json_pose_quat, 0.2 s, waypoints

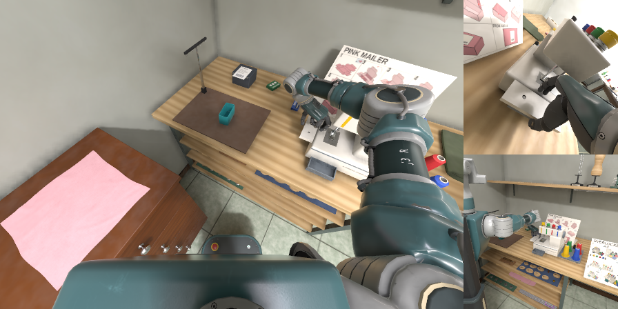R 592 -364 94, -7 -14 -99, -49 -86 15, 65, tips 15 7 125, 24 87 126, 6 87 125, -10 39 63, -21 39 59. Base. Head 0 59. Camera 123 -4 620, 51 0 -86, 0 -100 0
{"arm": {"position": [0.592, -0.364, 0.094], "rotation": [0.076, 0.964, -0.256, -0.018], "gripper": 0.065, "thumb": [0.015, 0.007, 0.125], "index": [0.024, 0.087, 0.126], "middle": [0.006, 0.087, 0.125], "ring": [-0.010, 0.039, 0.063], "little": [-0.021, 0.039, 0.059]}, "base": [0.000, 0.000, 0.000], "head": [-0.001, 1.027]}

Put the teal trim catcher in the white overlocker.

{"arm": {"index": [0.024, 0.086, 0.126], "middle": [0.007, 0.087, 0.125], "ring": [-0.010, 0.040, 0.066], "little": [-0.021, 0.040, 0.059]}}
